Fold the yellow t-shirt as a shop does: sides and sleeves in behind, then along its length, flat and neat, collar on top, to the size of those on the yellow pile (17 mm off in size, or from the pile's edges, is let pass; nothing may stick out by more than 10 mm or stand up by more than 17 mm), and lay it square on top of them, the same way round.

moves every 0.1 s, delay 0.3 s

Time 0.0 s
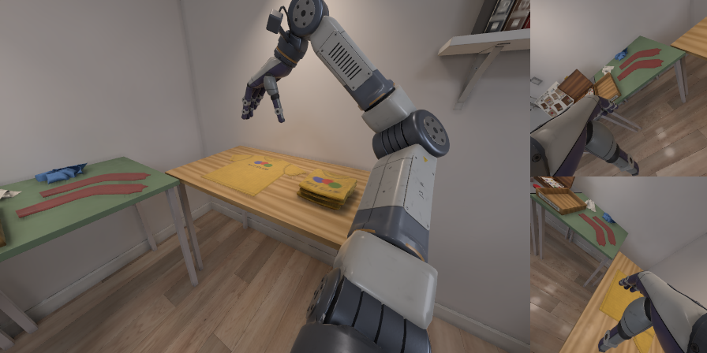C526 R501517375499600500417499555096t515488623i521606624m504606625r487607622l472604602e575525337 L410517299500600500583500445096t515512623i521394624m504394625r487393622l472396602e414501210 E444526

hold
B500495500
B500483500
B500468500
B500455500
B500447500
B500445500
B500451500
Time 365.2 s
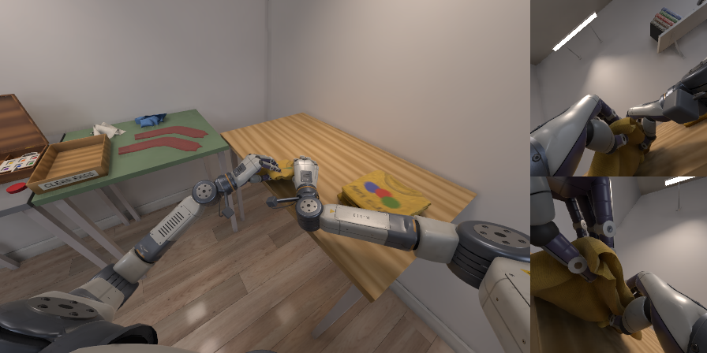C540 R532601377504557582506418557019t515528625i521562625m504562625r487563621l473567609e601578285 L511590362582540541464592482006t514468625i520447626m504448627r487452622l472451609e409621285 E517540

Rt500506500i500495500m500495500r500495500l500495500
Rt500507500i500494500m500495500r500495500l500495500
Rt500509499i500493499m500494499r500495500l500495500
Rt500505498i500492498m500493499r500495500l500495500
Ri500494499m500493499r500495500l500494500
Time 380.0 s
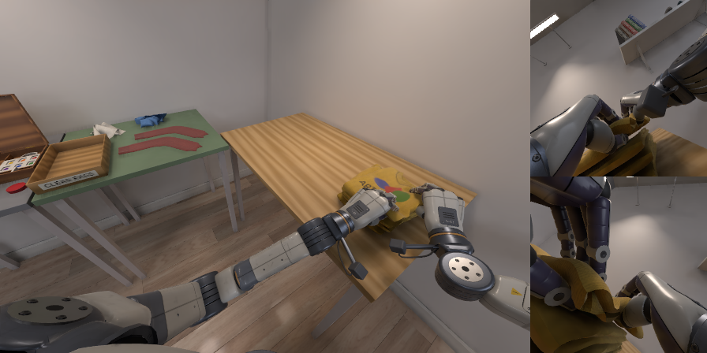C540 R610593336529548583510412547005t514534626i520555626m504553627r487548623l472549609e642567221 L586593324585540534463592485006t515468625i520446626m504448627r487452622l472451609e464632286 E517540

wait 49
R500499501i500486495
R500497503t502519493i501492497m500498497r500504500l499505501
R500496503t501502497i501505499m500509499r500513500l498514501
R501496502t501489499i500515499m500513499r499520500l499521501
R501497502t500486499i500517500m500513499r500522500l501520499
R500497501t500486500i500514499m500512500r501512499l502511499
R499498501i500505500m500506500r501505499l501505499
R500498500t500499500i500500499
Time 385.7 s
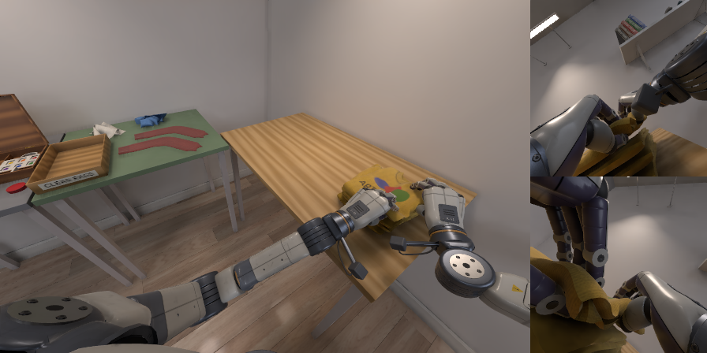C540 R610591337529548583510412547020t515529624i521565626m504564626r486564623l471566611e642566222 L586593324585540534463592485006t515468625i520446626m504448627r487452622l472451609e464632286 E517540

Ri500499500
R501500499
R502500496t500501500
R503500492
R504500489
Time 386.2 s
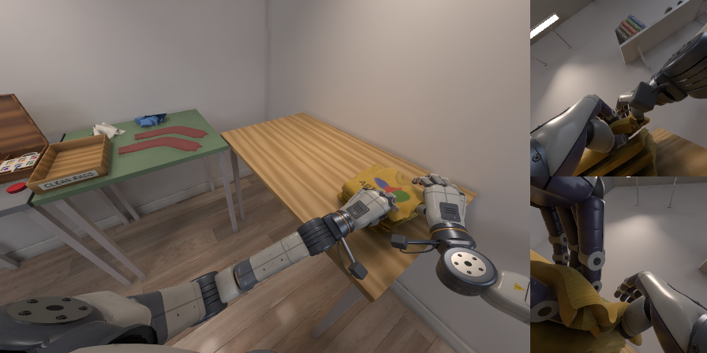C540 R610590338529548583510412547037t515520624i521573625m504572625r487573622l472574610e642566222 L585593324585540534463592485006t515468625i520446626m504448627r487452622l472451609e464632286 E517540

R505500488
R506500487
R507500487
R507500488
R506500489
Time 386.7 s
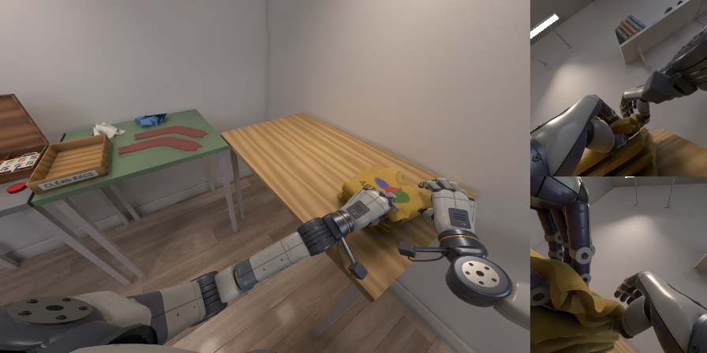C540 R612590333529548583510412547036t515521624i521573625m504572625r487573622l472574610e642565217 L585593324585540534463592485006t515468625i520446626m504448627r487452622l472451609e464632286 E517540

R506499489499499500500
R508499489
R508498489498499501500
R507498488498499501500
R507497488498498501500
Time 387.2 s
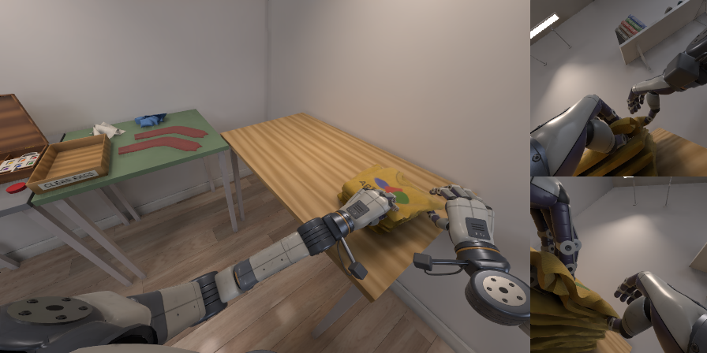C540 R615590326529549583510413548036t515521624i521573625m504572625r487573622l472574610e642563209 L585593324585540534463592485006t515468625i520446626m504448627r487452622l472451609e464632286 E517540

R508498489497498501500
R505499493
hold
R500500500
hold
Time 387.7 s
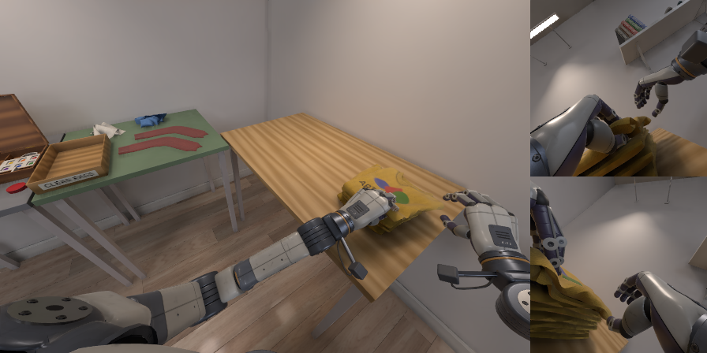C540 R619589321526553581510415552036t515521624i521573625m504572625r487573622l472574610e641560199 L585593324585540534463592485006t515468625i520446626m504448627r487452622l472451609e464632286 E517540

Rt500494500i500506500m500506500r500506500l500507500
R501498501498500501500t500484500i500516500m500516500r500514500l501514500
R502495503496499501500r500514500
R502493505494498501500r500510500
R502492505492497501500l500503499
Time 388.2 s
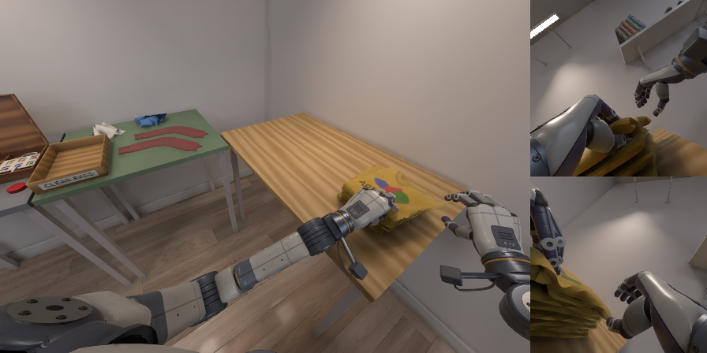C540 R619589320526553581510415552043t515518624i521576626m504576626r487576622l472579610e640559198 L585593324585540534463592485006t515468625i520446626m504448627r487452622l472451609e464632286 E517540

R502490506491496501500
R502490507490496501500
R502490508490496501500
R502491509489496501500
R502491509488496501500
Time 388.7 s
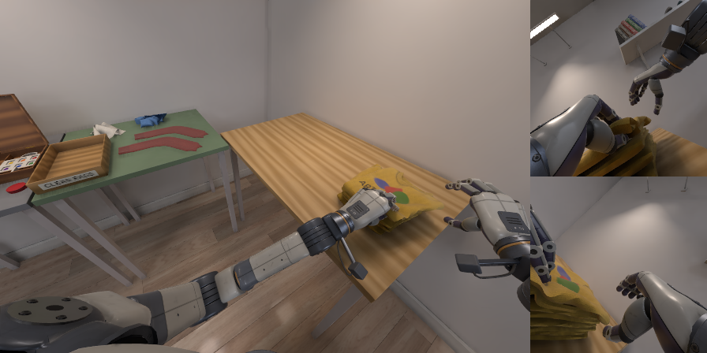C540 R620585323520564574509423563068t515505624i521588625m504588625r487589622l473589609e640558196 L585593324585540534463592485006t515468625i520446626m504448627r487452622l472451609e464632286 E517540

R501492510488495501500
R500494511488495500500
R501496512487495500500
R500498513487495500500
R499499514487495500500e502492524 Le500500500
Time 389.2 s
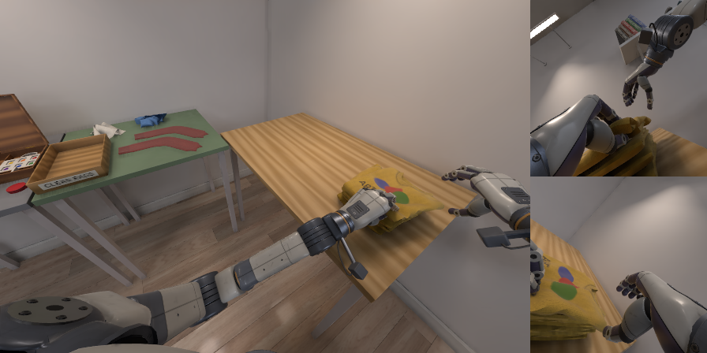C540 R621581327514578561505438578068t515505624i521588625m504588625r487589622l473589609e641557199 L585593324585540534463592485006t515468625i520446626m504448627r487452622l472451609e464632286 E517540

R499500514487495500500
R499500514487495500500
R498503514488496499500
R498503515488496499500
R498504515488496499500
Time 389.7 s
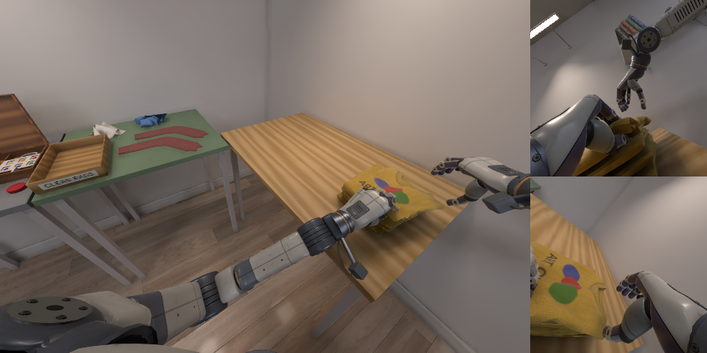C540 R621581334509590542497458591068t515505624i521588625m504588625r487589622l473589609e642554211 L585593324585540534463592485006t515468625i520446626m504448627r487452622l472451609e464632286 E517540

R498505515489496499500
R497506514490496499500
R497506514491496499500
R497507514492497499500
R497508513492497498500
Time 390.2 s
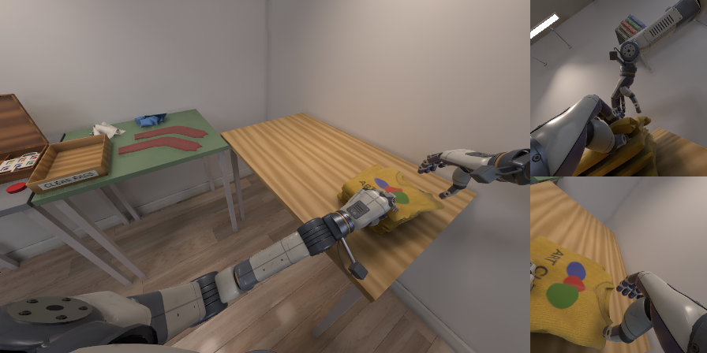C540 R620583341508597523489478597068t515505624i521588625m504588625r487589622l473589609e642551226 L585593324585540534463592485006t515468625i520446626m504448627r487452622l472451609e464632286 E517540

R497508512493497498500
R498507510494498499500
R498506508495498499500
R498505507496498499500
hold
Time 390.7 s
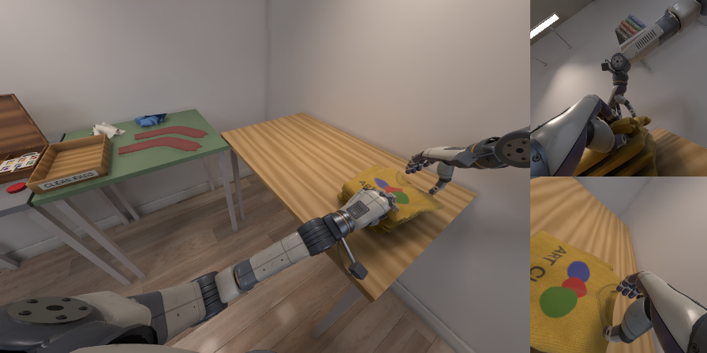C540 R618587347509599509483493598068t515505624i521588625m504588625r487589622l473589609e639549239 L585593324585540534463592485006t515468625i520446626m504448627r487452622l472451609e464632286 E517540

R500501501
hold
hold
hold
hold
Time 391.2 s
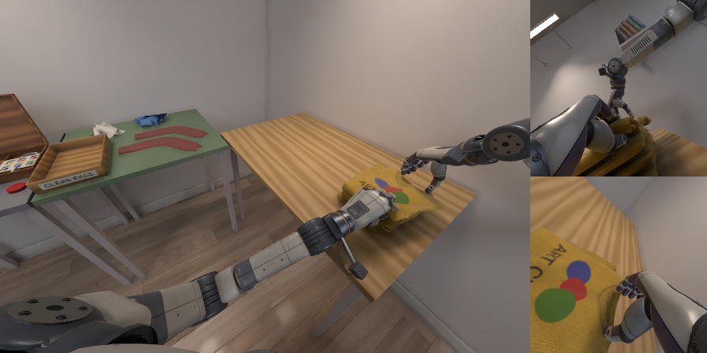C540 R618589349510599504481498598068t515505624i521588625m504588625r487589622l473589609e637549244 L585593324585540534463592485006t515468625i520446626m504448627r487452622l472451609e464632286 E517540

R500502500
R500505500
R500506501
R501506501
R500506500
R500506499
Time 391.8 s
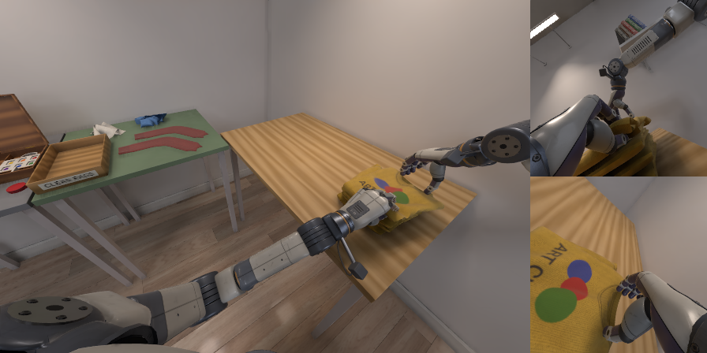C540 R617590349510599505481497598068t515505624i521588625m504588625r487589622l473589609e637549244 L585593324585540534463592485006t515468625i520446626m504448627r487452622l472451609e464632286 E517540

R500506500
R500506500
R500506500
R500505500
R501506500
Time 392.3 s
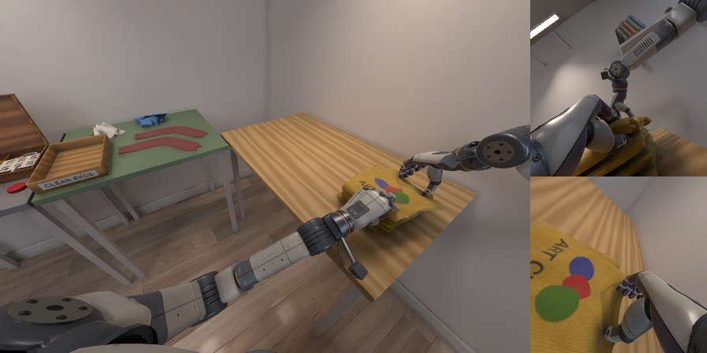C540 R618593349510599505481497598068t515505624i521588625m504588625r487589622l473589609e637550244 L585593324585540534463592485006t515468625i520447626m504448627r487452622l472451609e464632286 E517540

R501507501t500501500e500499500
R501500500
hold
hold
R500500500t500501500
